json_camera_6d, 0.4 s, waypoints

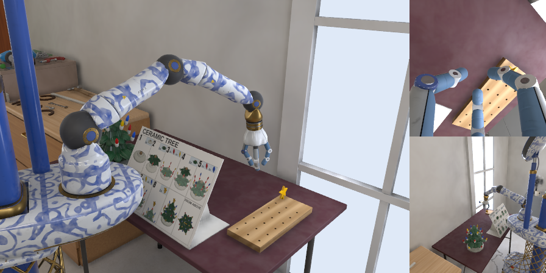R 200 103 1452, 12 91 41, 78 16 -60, 36, tips 0 -26 147, 23 13 147, -22 13 147. Base. Camera 1514, 1 -93 -37
{"arm": {"position": [0.200, 0.103, 1.452], "rotation": [0.609, -0.389, 0.691, 0.784, 0.165, -0.598], "gripper": 0.036, "thumb": [0.000, -0.026, 0.147], "index": [0.023, 0.013, 0.147], "middle": [-0.022, 0.013, 0.147]}, "base": [0.000, 0.000, 0.000]}

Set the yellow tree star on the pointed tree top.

{"arm": {"position": [0.298, 0.166, 1.416], "rotation": [0.679, -0.420, 0.602, 0.713, 0.185, -0.676], "gripper": 0.036, "thumb": [0.000, -0.026, 0.147], "index": [0.022, 0.013, 0.147], "middle": [-0.023, 0.013, 0.147]}, "base": [0.000, 0.000, 0.000]}
